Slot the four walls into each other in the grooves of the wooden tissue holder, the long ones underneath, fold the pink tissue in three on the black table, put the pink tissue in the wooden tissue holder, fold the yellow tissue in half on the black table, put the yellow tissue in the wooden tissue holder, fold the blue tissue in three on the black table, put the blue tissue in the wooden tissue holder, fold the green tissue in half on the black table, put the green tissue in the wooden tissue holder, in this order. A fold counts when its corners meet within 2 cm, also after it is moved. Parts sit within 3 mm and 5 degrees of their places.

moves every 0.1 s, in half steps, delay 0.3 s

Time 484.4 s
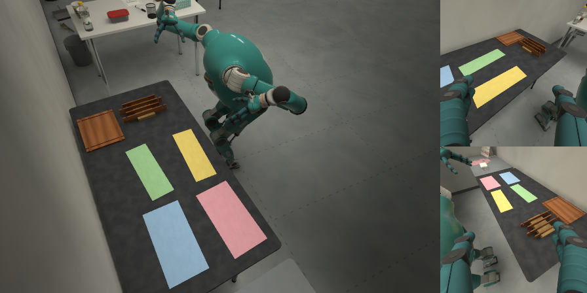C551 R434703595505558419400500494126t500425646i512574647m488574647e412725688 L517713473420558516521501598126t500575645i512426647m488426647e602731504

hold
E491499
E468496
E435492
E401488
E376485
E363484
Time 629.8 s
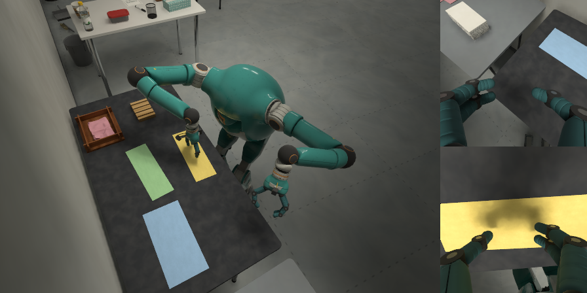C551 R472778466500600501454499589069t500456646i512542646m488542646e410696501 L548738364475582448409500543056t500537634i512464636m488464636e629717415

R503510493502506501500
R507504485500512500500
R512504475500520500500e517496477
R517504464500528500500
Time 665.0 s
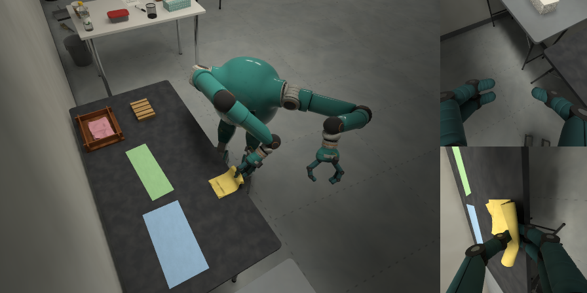C551 R527779429435567463558574533000t500492646i512506647m488505648e507693465 L611738398496582442400500506056t500537634i512464636m488464636e667717475

R482458490t500514493i500490495m500487494
R476444487t500517492i500488494m500485493
R472436488501502499500t500517492e469452511
R471432489502506496500
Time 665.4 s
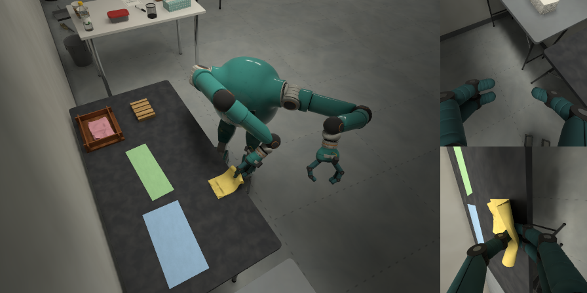C551 R526775428435567463558574533000t500492647i512505647m488505648e504689465 L611738398496582442400500506056t500537634i512464636m488464636e667717475

R469428494503516492500
R466424499505526485500
R462422503506534478500
R462422506508538476500
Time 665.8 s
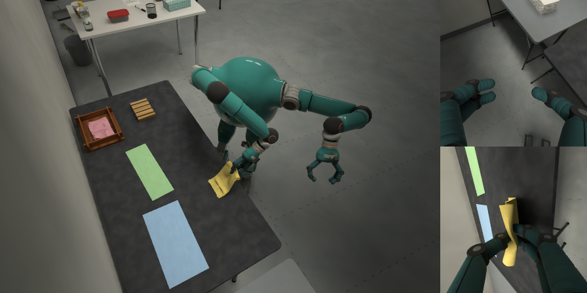C551 R520762425436569466561573531000t500492647i512505647m488505648e496679468 L611738398496582442400500506056t500537634i512464636m488464636e667717475

R464426506506538478500
R466430505506536478500
R472442505505530482500
R479458504505520487500
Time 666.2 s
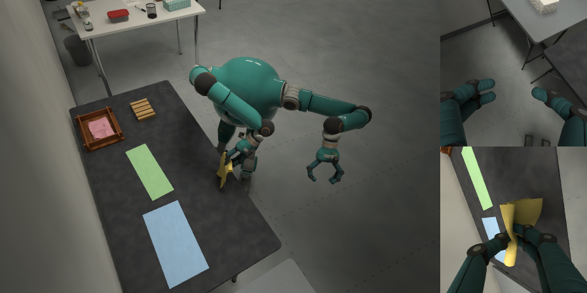C551 R512745426441579485578561517000t500492647i512505647m488505648e483672470 L610737398496582442400500506056t500537634i512464636m488464636e667717475

R489476503502512493500
R496490501
hold
hold
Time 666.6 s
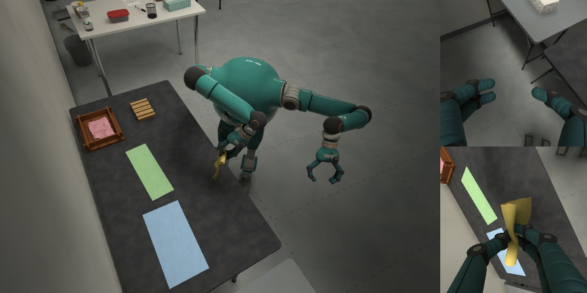C551 R507734428450586498586550502000t500492647i512505647m488505648e476669472 L610738398496582442400500506056t500537634i512464636m488464636e667717475

hold
hold
hold
hold
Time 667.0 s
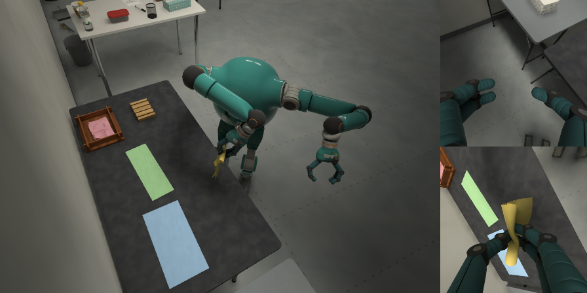C551 R507734428450586499586550501000t500492647i512505647m488505648e476669472 L611738398496582442400500506056t500537634i512464636m488464636e667717475

hold
hold
R500500500501500499500
hold
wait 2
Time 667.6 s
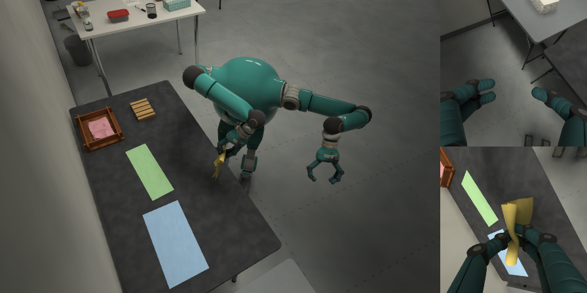C551 R507734428450586499586550501000t500492647i512505647m488505648e476669472 L611738398496582442400500506056t500537634i512464636m488464636e667717475

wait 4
B502500493
B505500480
B509499463
B513498448
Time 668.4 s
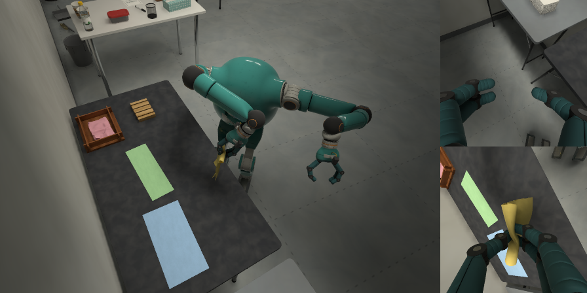C551 R506734428450587499587550501000t500492647i512505647m488505648e475669472 L610737398496582442400500506056t500537634i512464636m488464636e666717474

B516498437
B517498431
B517497430
B516497434
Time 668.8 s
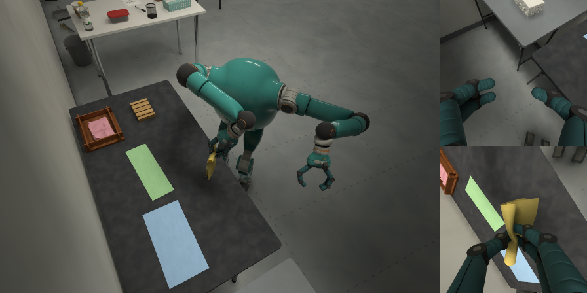C551 R491734429450587505586550491000t500492647i512505647m488505648e464669478 L590737387489582443402500518056t500537634i512464636m488464636e653717453

B514498442
B511499453
B508499468
B504499485
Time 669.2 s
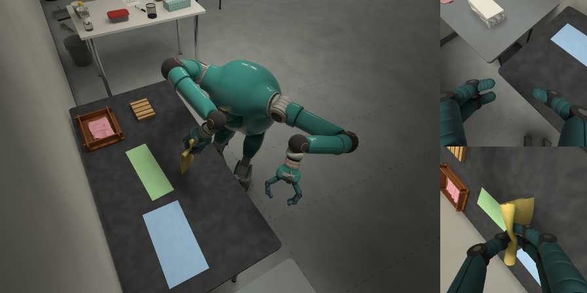C551 R465734435453587515583550474000t500492647i512505647m488505648e449669488 L554738373479582447407500537056t500537634i512464636m488464636e629717426

hold
hold
hold
hold
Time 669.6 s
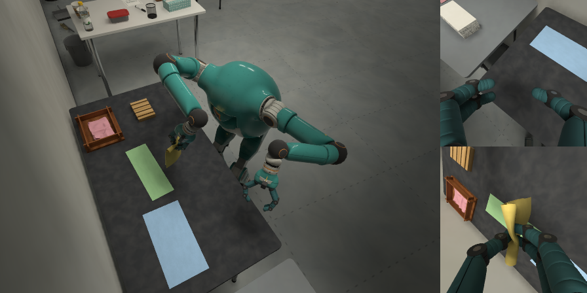C551 R455734438454587519580550467000t500492647i512505647m488505648e444669491 L539738370474582449410500545056t500537634i512464636m488464636e621717419

hold
hold
hold
hold
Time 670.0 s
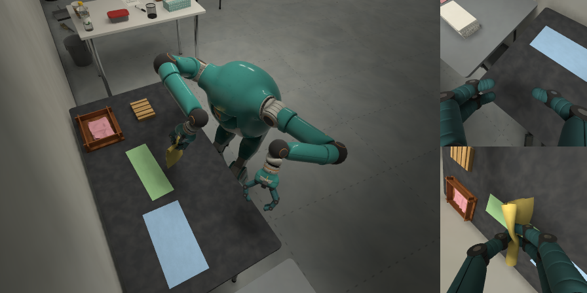C551 R456734438454587519580550467000t500492647i512505647m488505648e445669491 L540738370474582448410500544056t500537634i512464636m488464636e621717419

R482500512500502500500
R459500524502506501500
R430502542502512501500
R406502555501516503500
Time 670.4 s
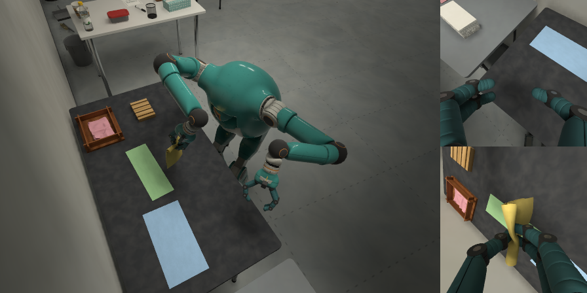C551 R455734439454587519580550467000t500492647i512505647m488505648e443669492 L540738370474582448410500544056t500537634i512464636m488464636e621717419

R392502564503518503500
R388500567503518503500
R386502568503518503500
R386502568503518503500e441502571
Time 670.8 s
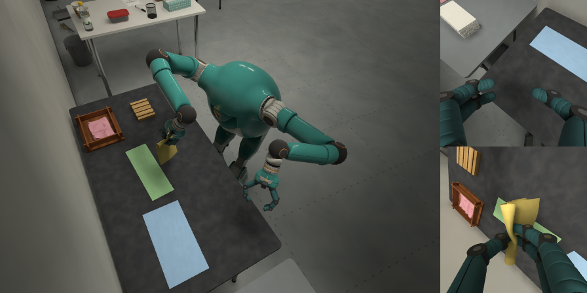C551 R439734448455586524576551460000t500493647i512505647m488505648e430668502 L540738370474582448410500545056t500537634i512464636m488464636e621718419

R386502568503518503500e448506569
R386500568503518503500e454510567
R385502570505520504500
R386500568503520503500
